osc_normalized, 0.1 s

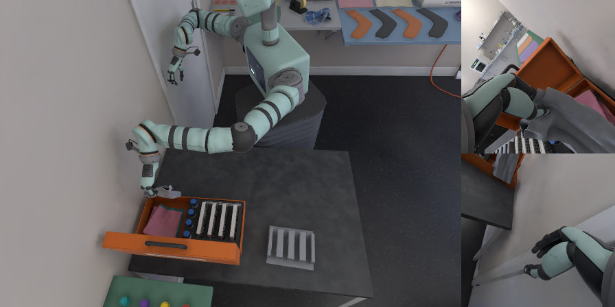R 426 -181 222, 0 0 -100, 88 47 0, 24, tips 13 21 105, 18 57 105, 4 58 105. L 635 382 242, 2 5 -100, -36 -93 -5, 0, tips 14 -30 106, 18 -42 105, 5 -39 106. Base. Camera 475 886 1010, -14 -58 -80, -94 33 -8

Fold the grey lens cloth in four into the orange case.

[0.000, 0.000, 0.000, 0.000, 0.000, 0.000, 0.39, 0.000, 0.000, 0.000, 0.000, 0.000, 0.000, 0.000, 0.000, 0.000, 0.012, 0.027, -0.001, -0.013, -0.001, -0.001, 1.00, 0.000, 0.000, 0.000, 0.000, 0.000, 0.000, 0.000, 0.000, 0.000, 0.000, 0.000, 0.000]
